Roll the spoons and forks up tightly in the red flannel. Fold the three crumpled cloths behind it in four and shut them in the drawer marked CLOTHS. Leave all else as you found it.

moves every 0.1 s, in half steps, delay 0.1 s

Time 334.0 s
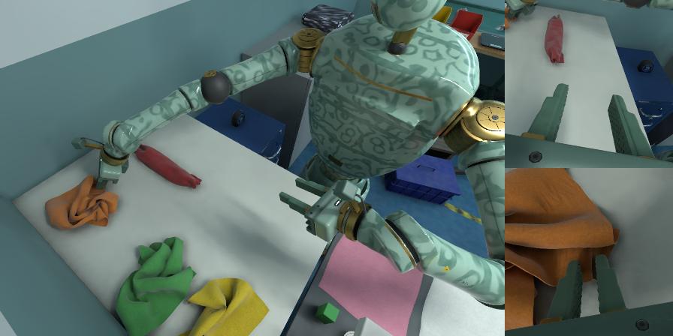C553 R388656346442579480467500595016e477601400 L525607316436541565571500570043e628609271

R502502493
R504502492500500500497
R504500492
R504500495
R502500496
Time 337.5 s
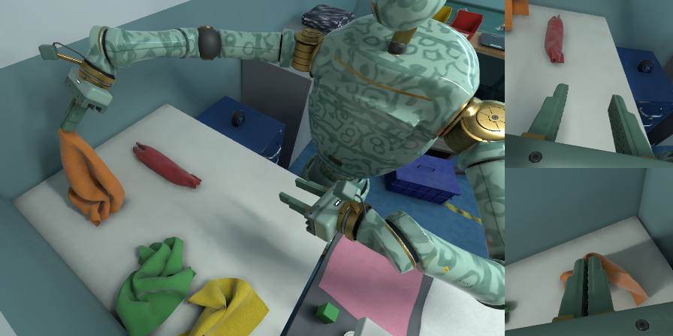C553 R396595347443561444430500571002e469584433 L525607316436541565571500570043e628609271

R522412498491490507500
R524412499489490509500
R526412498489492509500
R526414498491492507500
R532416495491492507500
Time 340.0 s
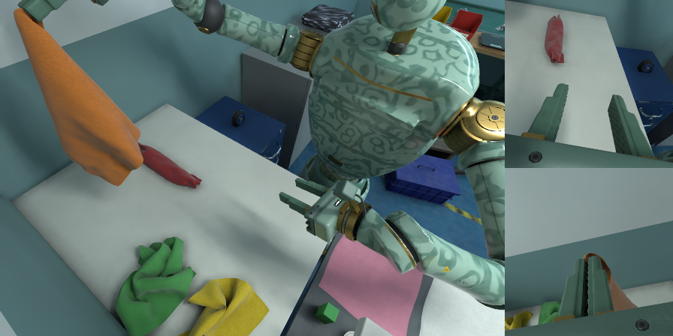C553 R423535341446534423418500558002e472564434 L525607316436541565571500570043e628609271

hold
hold
hold
hold
hold
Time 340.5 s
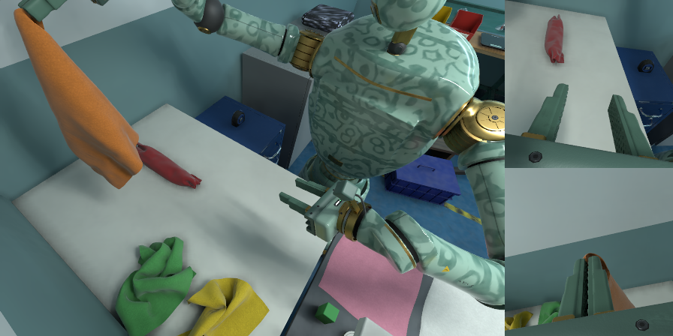C553 R423535341446534423418500558002e472564434 L525607316436541565571500570043e628609271

hold
hold
hold
hold
hold
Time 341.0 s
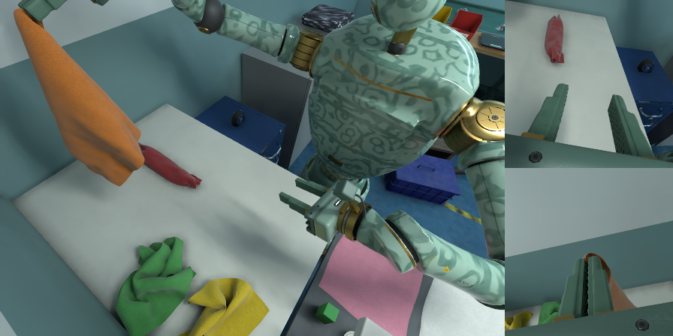C553 R423535341446534423418500558002e472564434 L525607316436541565571500570043e628609271

hold
hold
hold
hold
hold
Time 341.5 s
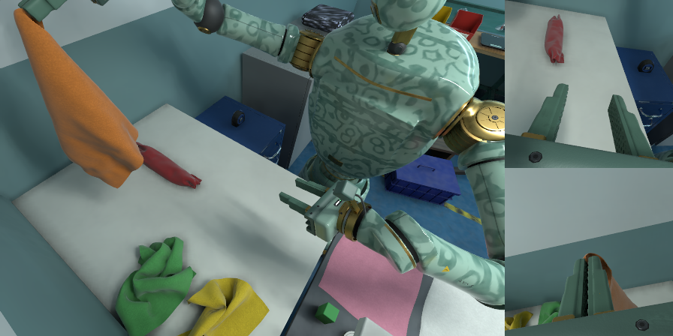C553 R423535341446534423418500558002e472564434 L525607316436541565571500570043e628609271

hold
hold
hold
hold
hold
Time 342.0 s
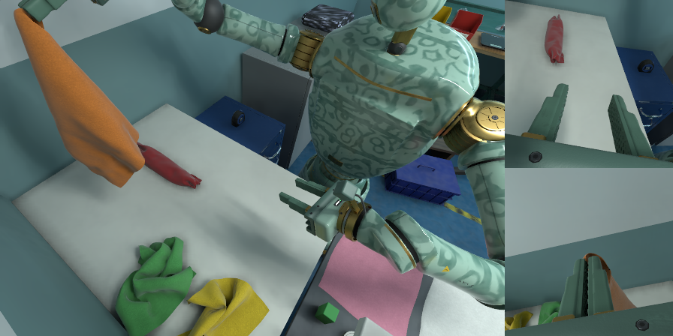C553 R423535341446534423418500558002e472564434 L525607316436541565571500570043e628609271

hold
hold
hold
hold
hold
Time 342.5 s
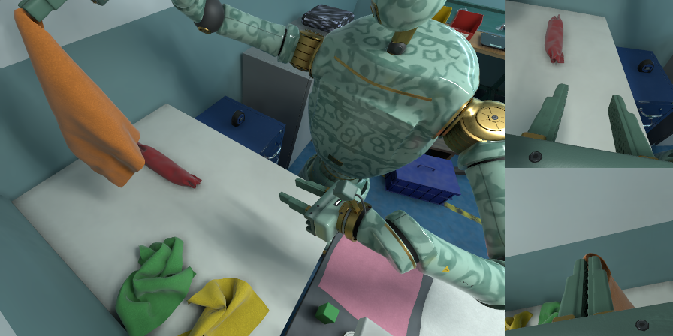C553 R423535341446534423418500558002e472564434 L525607316436541565571500570043e628609271

hold
hold
hold
hold
hold
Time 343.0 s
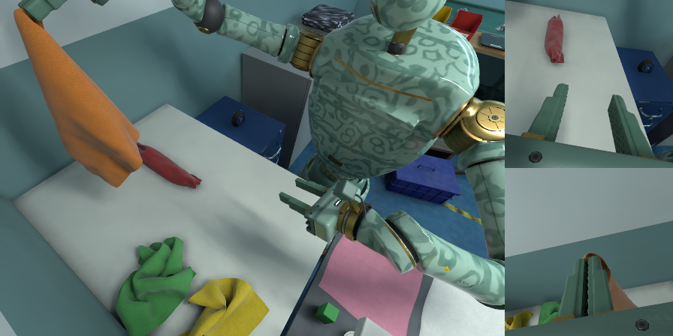C553 R423535341446534423418500558002e472564434 L525607316436541565571500570043e628609271

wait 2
R503500500502500499500 L501500502500500500503
R510502500504502495500
R522504498507506489500 L500500500500500500503
R533508500512508483500
R542512498516510478500 L500500500500498500500
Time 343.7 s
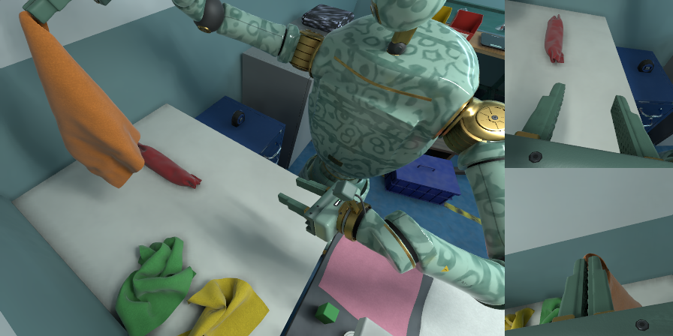C553 R425535341446538425420502559002e472563433 L525607316436541565571500570049e628609271

R544512498514512476500 L499502498499498498500
R543512500513512475500 L500502497499498498505
R542512498510512474500 L499502498
R542512498509514473500
R543512497506514472500 L500502500
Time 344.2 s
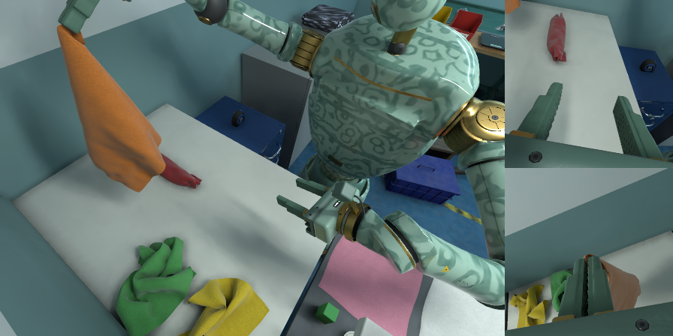C553 R436539340449558436427511568002e475556428 L525608315435541564570500571054e628609271

R542512498505512474500 L500500500499498498505
R539512498502512473500 L500500500
R539512498501514472500 L500500500
R540512497501514472500 L500502497
R539512498499514473500 L499502498498500501504
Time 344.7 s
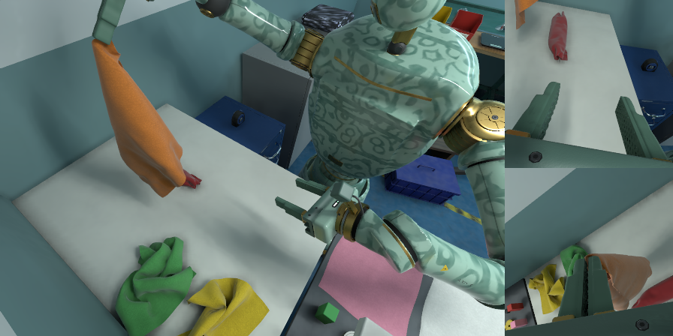C553 R446543339458572444441525577002e477550425 L524609315435542563570500572059e628609271

R539510498495516474500
R537512499495516474500 L500502500499498498500
R537510499493514475500
R539510498492516476500 L499500498500500500504
R537510499490516475500 L499500498500500500500
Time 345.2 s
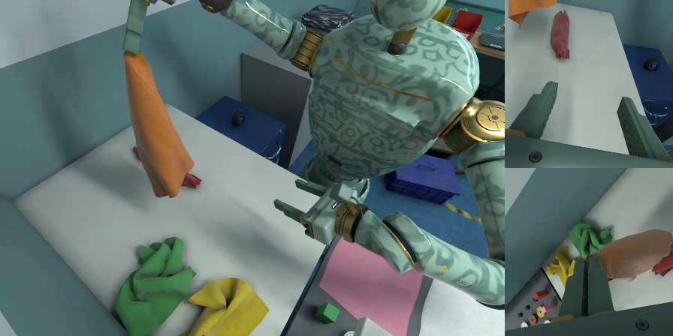C553 R456546338469579447460540583002e479548425 L524609314435543562569500572063e628609271

R534510499490516475500
R532510498491514479500 L500502500
R527508499491512485500
R520504500493510488500 L500500500499498498500
R514502499495506491500 L500498500499498498503
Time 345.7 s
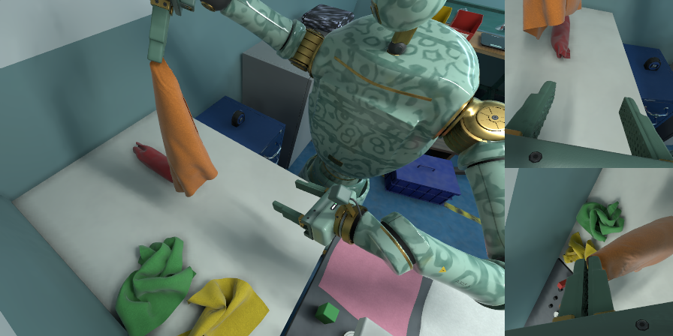C553 R465549338477580444481553583002e478548428 L524610314435543562569500572067e627609271

hold
R504500502499502498500
hold
R501498502
hold
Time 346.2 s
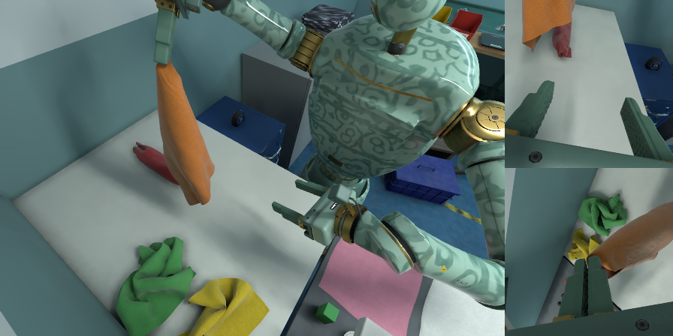C553 R467550338479579443486555582002e478548429 L523610314435544562569500573070e627608271

hold
hold
hold
hold
hold
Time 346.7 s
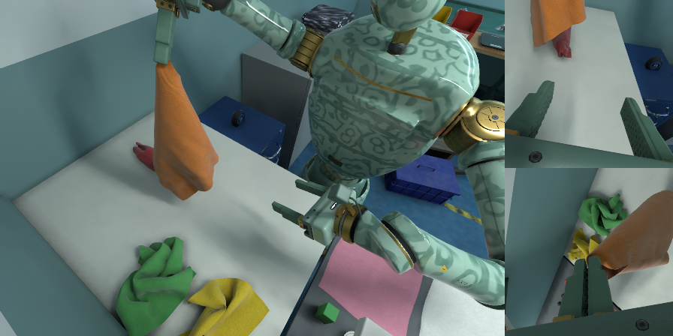C553 R467550338479579443486555582002e478548429 L523610314435544562569500573070e627608271

hold
hold
hold
hold
hold
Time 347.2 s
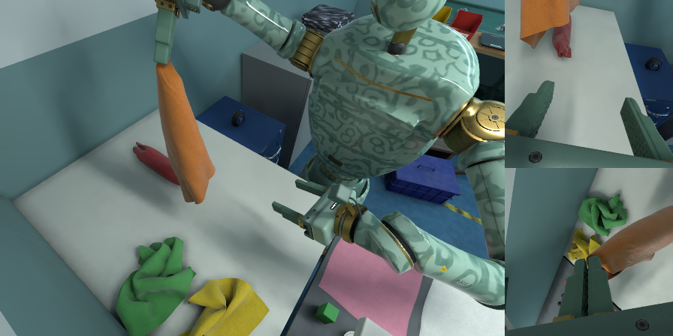C553 R467550338479579443486555582002e478548429 L523610314435544562569500573070e627608271

hold
hold
hold
hold
hold
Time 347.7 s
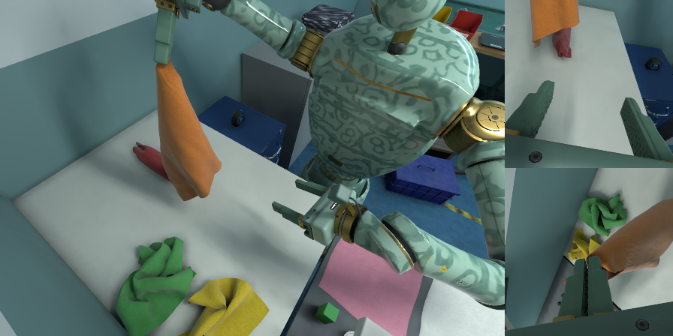C553 R467550338479579443486555582002e478548429 L523610314435544562569500573070e627608271

hold
hold
hold
hold
hold
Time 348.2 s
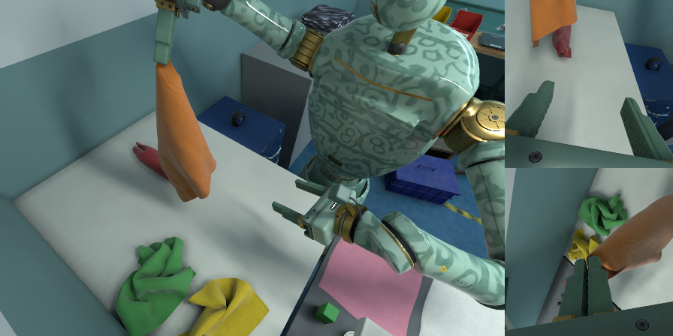C553 R467550338479579443486555582002e478548429 L523610314435544562569500573070e627608271

hold
hold
hold
hold
hold
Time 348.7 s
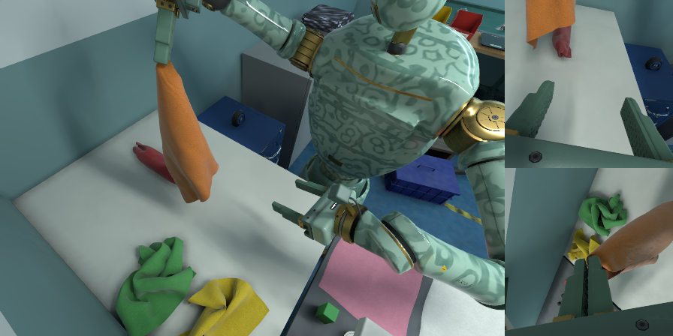C553 R467550338479579443486555582002e478548429 L523610314435544562569500573070e627608271

hold
hold
hold
hold
hold
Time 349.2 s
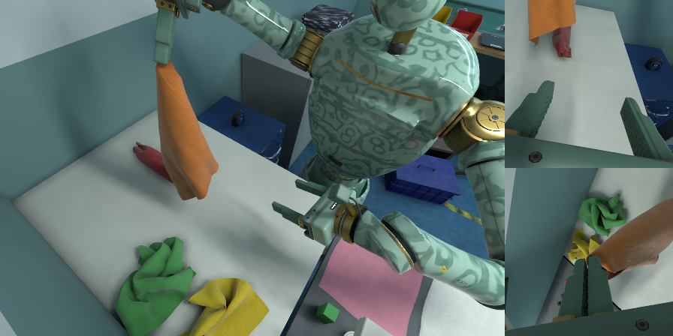C553 R467550338479579443486555582002e478548429 L523610314435544562569500573070e627608271

hold
hold
hold
hold
hold
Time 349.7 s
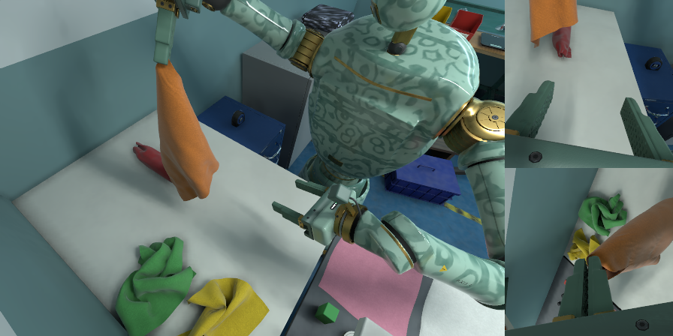C553 R467550338479579443486555582002e478548429 L523610314435544562569500573070e627608271

hold
hold
hold
hold
hold
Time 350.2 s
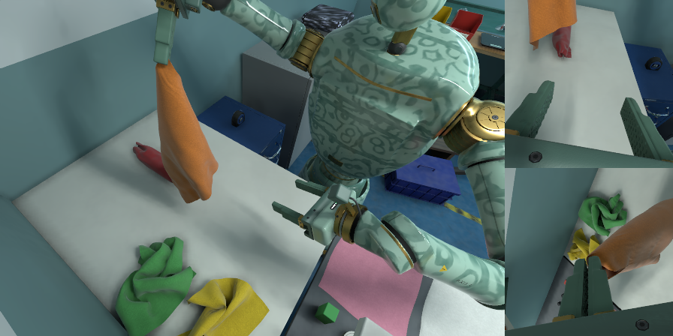C553 R467550338479579443486555582002e478548429 L523610314435544562569500573070e627608271

hold
hold
hold
hold
hold
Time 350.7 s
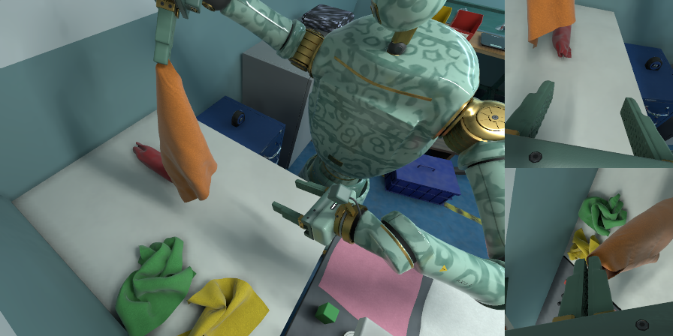C553 R467550338479579443486555582002e478548429 L523610314435544562569500573070e627608271

hold
hold
hold
hold
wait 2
L496500511500492500497
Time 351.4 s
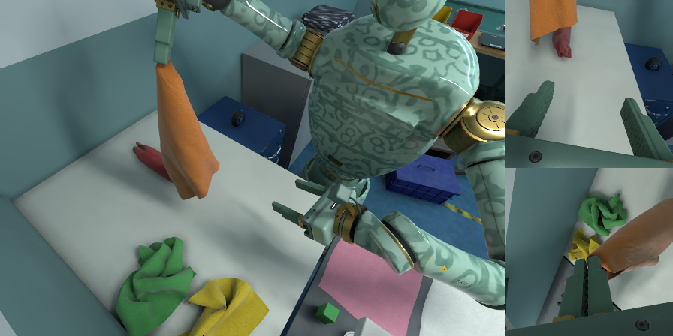C553 R467550338479579443486555582002e478548429 L523610314435544562569500573070e627608271

L488500524499482498493
L483498536498472497500
L479498542498464497497
L476498544498462497500
L476498544498462497496
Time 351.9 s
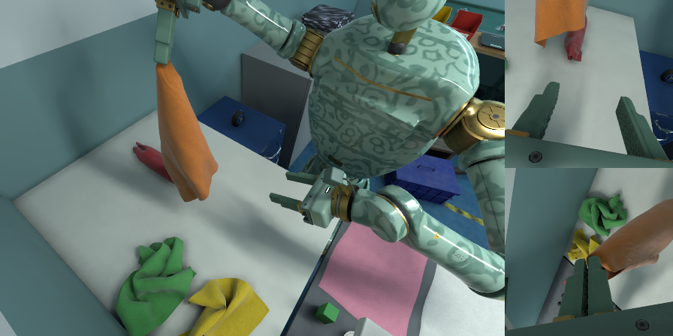C553 R467550338479579443486555582002e478548429 L520610320425546548554500584060e626606270

L473498541498462497500
L472498539499462498497
L470498536500460497500
L470498533499460496497
L470498533499460496500e405500541
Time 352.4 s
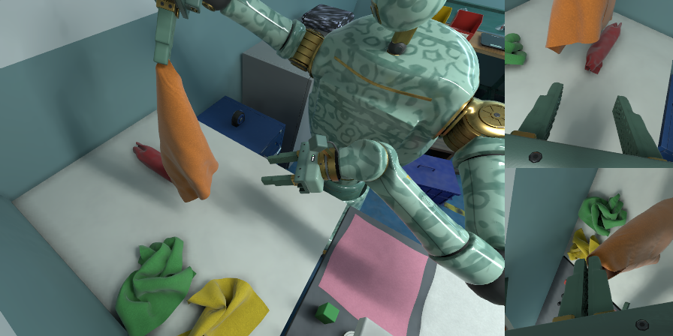C553 R467550338479579443486555582002e478548429 L512610331414548519522500598053e609605273

L470500533499460496497
L469502532499460496500
L469502529499462496500
L474502525500466497500
L478502520500470497500
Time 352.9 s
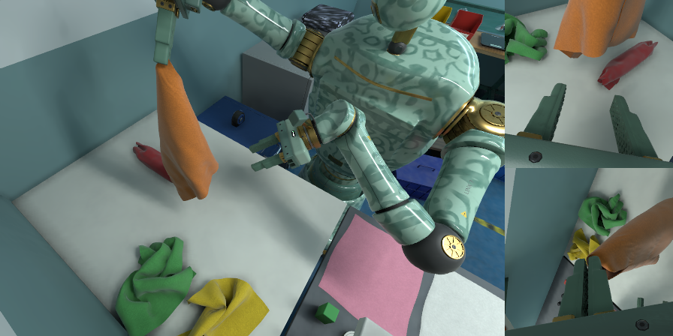C553 R467550338479579443486555582002e478548429 L504610339415551488486500599047e585603286

L484502515500478497500
L489502511500484497497
hold
hold
hold
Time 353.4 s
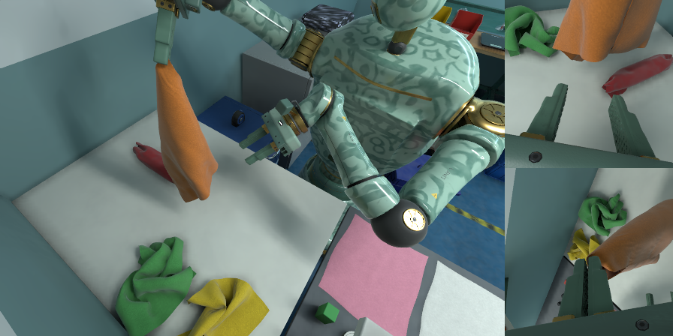C553 R467550338479579443486555582002e478548429 L499610343419553473468500595044e575601296

hold
hold
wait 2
R502496499500496500500 L499498498498502507500
R503492498500490500500 L496498498497504512497
R505490494500486500500 L495500496495508519500
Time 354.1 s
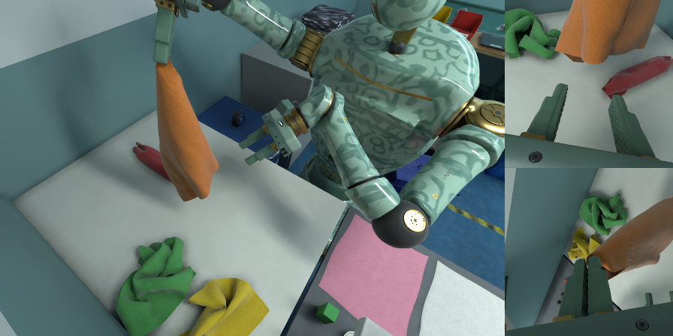C553 R467549338480579443484555582002e478548428 L499610342418550474469500595044e575602295

R505488491498482501500 L492500496493512523500
R505486491498480501500 L492500493492512526500
R505484494500482500500 L492500493495512526500
R505486494500482500500 L492500493495512526500
R507486492500480500500 L492500493495512526496
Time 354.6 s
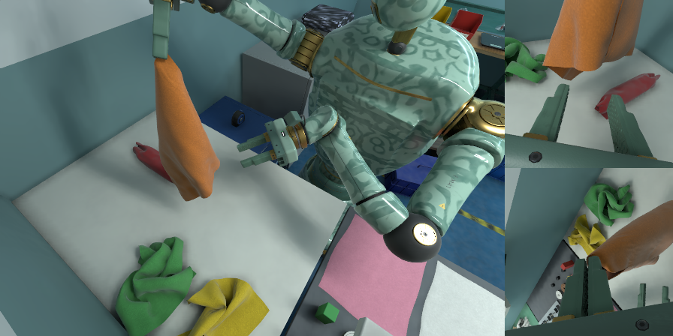C553 R468546335489579440471555578002e478548425 L497611341407530480479500598041e581606290

R505486491500480500500 L492500496495512526500e527504476
R505486491500482500500 L492500496495514526500
R507486492498482501500 L492498493495514526500
R507484492498480501500 L492500493498512527496
R505486494500480500500 L492500493498512527500
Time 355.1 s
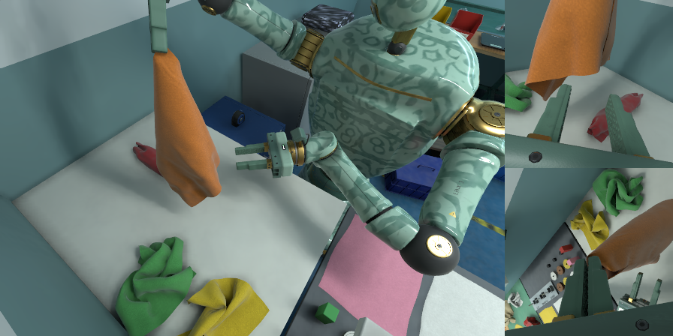C553 R469543333500579439458555572002e479547421 L494611339401506490490500600033e588608285

R505486491500482500500 L492500493498512527500
R505486491500482500500 L491500492499512528500e518516494
R507486492500482500500 L494498495501512527497
R505486494500484500500 L494498495500512523500
R504488495498486501500 L495498496500510520500
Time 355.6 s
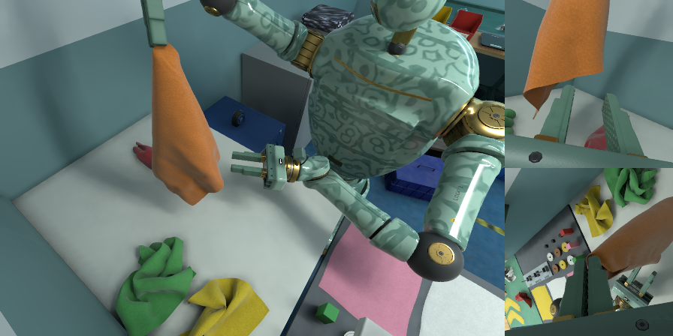C553 R470539331511579440446555563002e482546414 L492611337402482501501500600030e593613283

R505490496498488501500 L496500498499506516500
R502494499500492500500 L499500498500504510500
hold
R503498500 L500498500500502503500
hold
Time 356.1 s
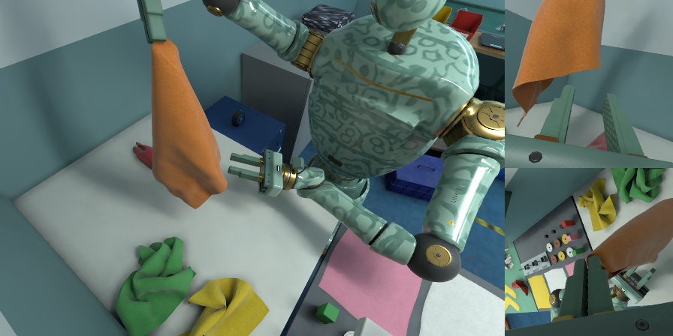C553 R471538330515579441441555559002e484544411 L491611336404473506506500600030e595616284

hold
hold
hold
hold
hold
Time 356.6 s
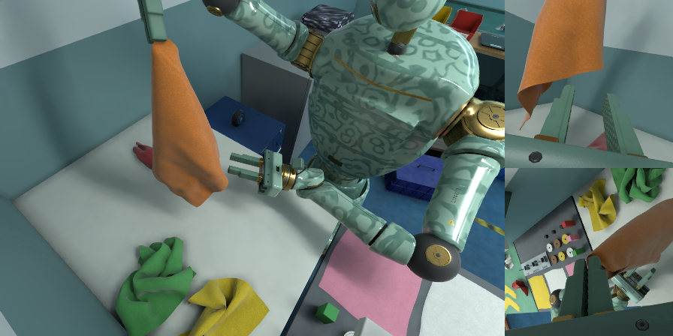C553 R471538330515579441441555559002e484544411 L491611337404472506506500600030e595616284

hold
hold
hold
hold
hold
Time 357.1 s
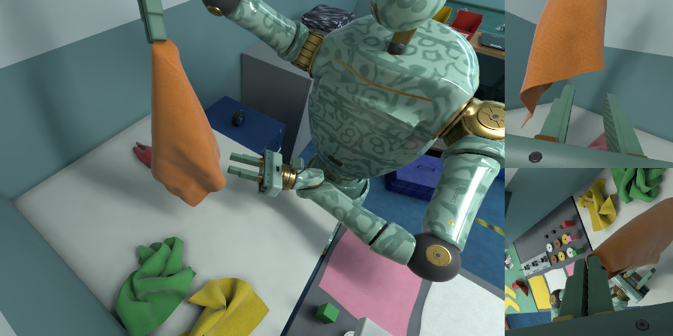C553 R471538330515579441441555559002e484544411 L491611337404472506506500600030e595616284

hold
hold
hold
hold
L488496501
L474492502501500502496
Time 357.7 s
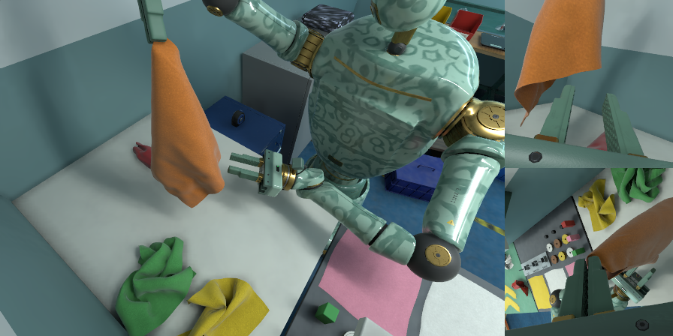C553 R471538330515579441441555559002e484544411 L491611337404472506506500600030e595616284

L460488503
L451484502500500503500e465486520
L448480502e460480521
L450478504500500503497e462482522
L454480503
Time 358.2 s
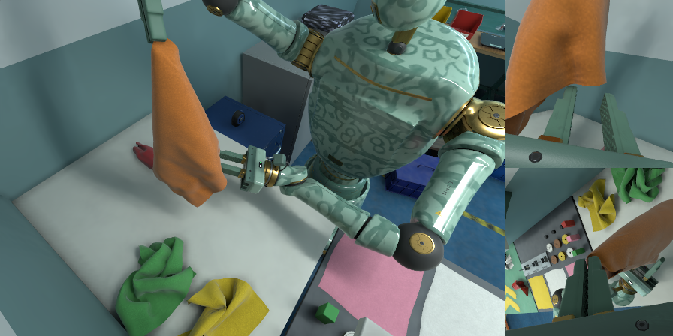C553 R471538330515579441441555559002e484544411 L479608337405470506506500600023e587613288

L462480504
L472484504
L481488502501500502500
L490494500
hold
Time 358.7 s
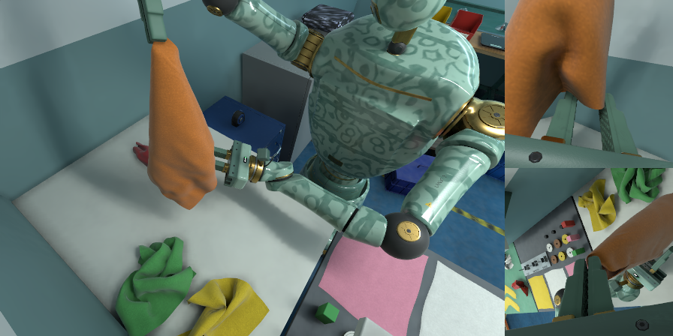C553 R471538330515579441441555559002e484544411 L470604337405469506506500600023e581611293

L501498502500500500497
L502498503500500500508
hold
hold
hold
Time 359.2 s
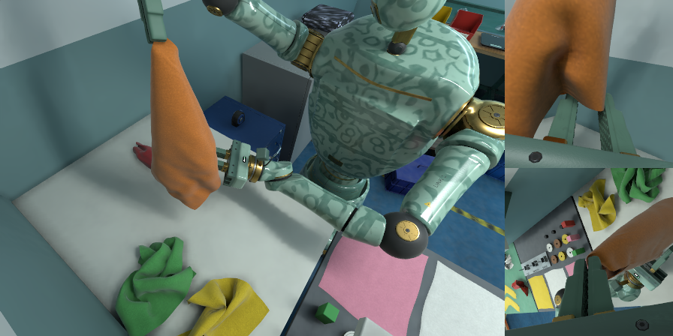C553 R471538330515579441441555559002e484544411 L470604338405469506506500600021e580611293

hold
hold
hold
hold
hold
hold
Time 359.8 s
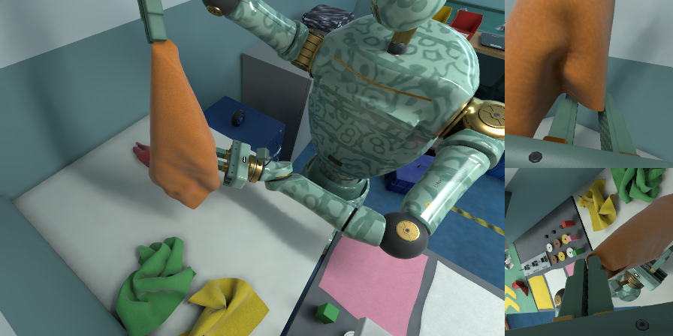C553 R471538330515579441441555559002e484544411 L470604338405469506506500600021e580611293

hold
hold
hold
hold
hold
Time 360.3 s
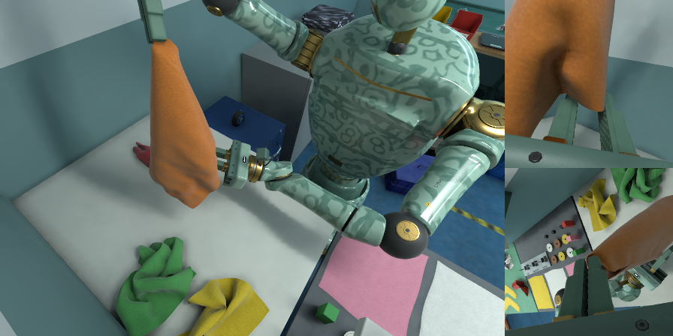C553 R471538330515579441441555559002e484544411 L470604338405469506506500600021e580611293

hold
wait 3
L500502500499500496497
L500504503498500491505
L498504504498500491500
L498502504498500491500
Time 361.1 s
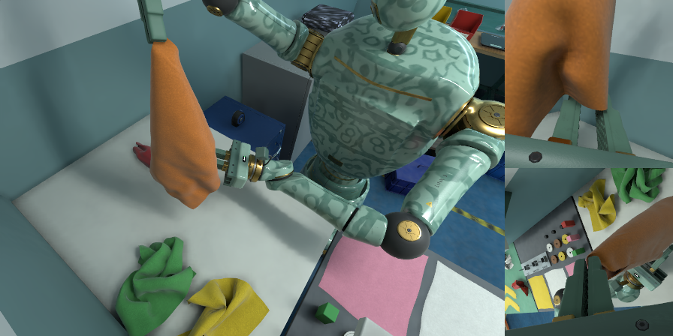C553 R471538330515579441441555559002e484544411 L470604338404472506506500600016e580610293

L500502503
hold
hold
hold
hold
hold
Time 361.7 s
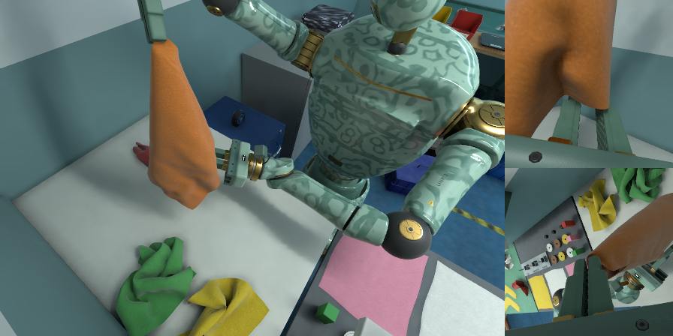C553 R471538330515579441441555559002e484544411 L470605338403475506506500600016e580609292

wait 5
L496494501
L488490501
hold
hold
hold
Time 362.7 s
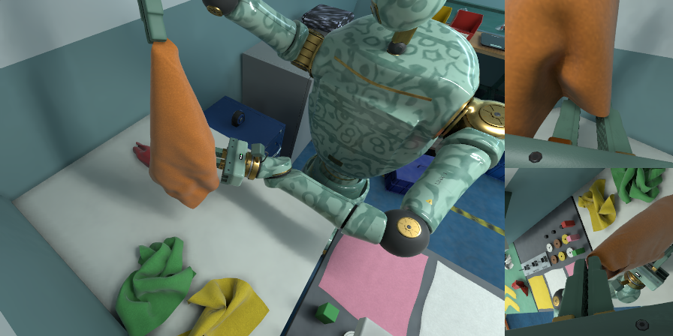C553 R471538330515579441441555559002e484544411 L468604338403475506506500600016e579608293

L500498500
L500498500
hold
L503498500500500500494
hold
L501498502500500500497
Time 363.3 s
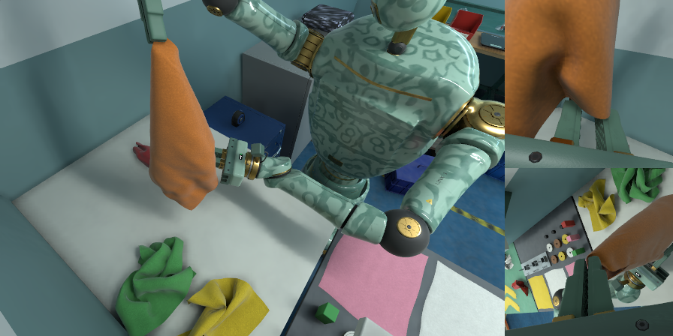C553 R471538330515579441441555559002e484544411 L468604338403475506506500600010e579608293

hold
L500500500500500500497
hold
hold
L501498502
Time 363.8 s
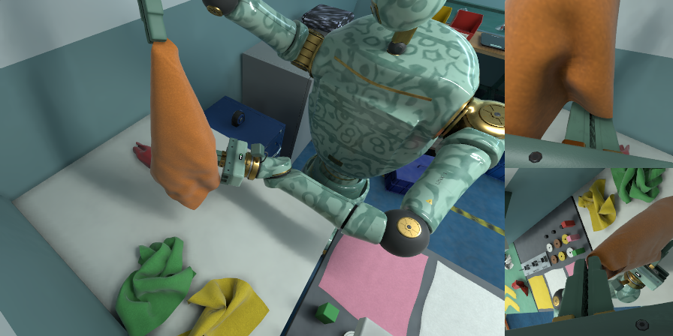C553 R471538330515579441441555559002e484544411 L468604338403475506506500600002e579608293

hold
L501498502500500500504
hold
hold
hold
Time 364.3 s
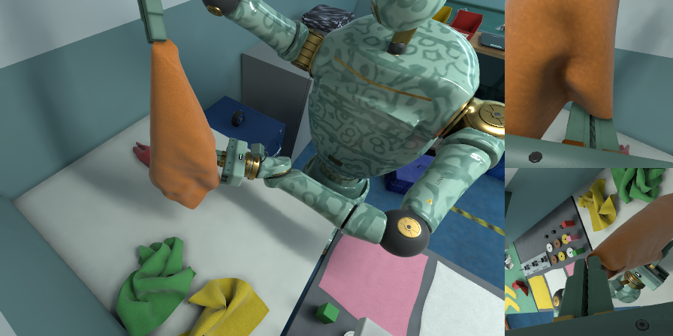C553 R471538330515579441441555559002e484544411 L468604338403476506506500600002e579608293

hold
hold
hold
hold
R500500497499506498500 L505498506500498497500
R501502494500512497500 L511498511e499490498
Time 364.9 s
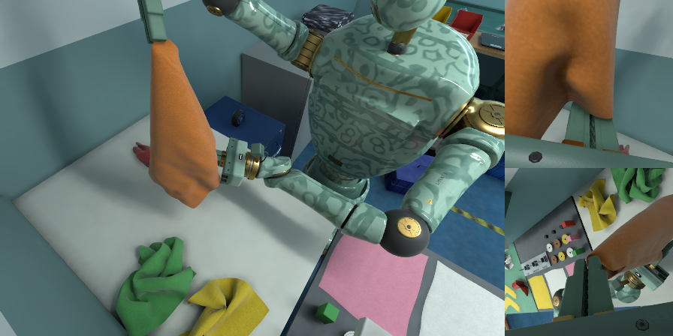C553 R471538330515579441441555559002e484544411 L468604338403476506506500600002e579608293

R499506493501520494500 L515498516501498494500e499488496
R500506490499526493500 L518498517498498491500
R500508490498528494500 L519498518499498488500
R500510490498528494500 L521496517499500486500
R499512493498528494500 L521496514501500484500
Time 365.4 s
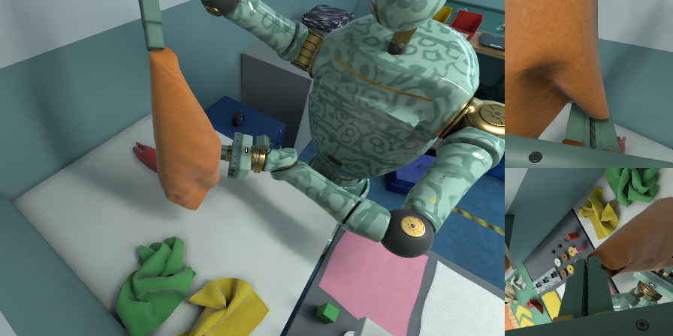C553 R470540327507579439456558569002e483545413 L471604342402482504504500600002e579605292

R501514494498526494500 L520498512499500483500
R500516497498528494500 L521496507498500481500
R500518500498528494500 L524494502497500480500
R501520502498528494500 L529488492497502477500
R500522503498526494500 L535482486498504474500e522424473
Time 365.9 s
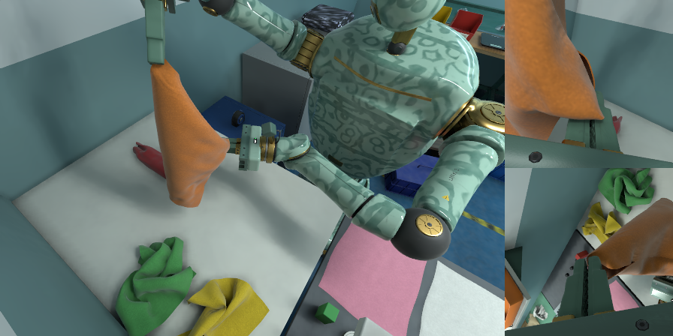C553 R470544326495577437479561576002e481547417 L477603344400498504504500600002e580598289

R500522503498526494500 L542476480499504473500e531410471
R498522504498524494500 L548476478498506471500
R498524504499522496500 L550474474498506471500
R498524504498522497500 L549472469498506471500
R498524504498520497500 L549472469497508470500
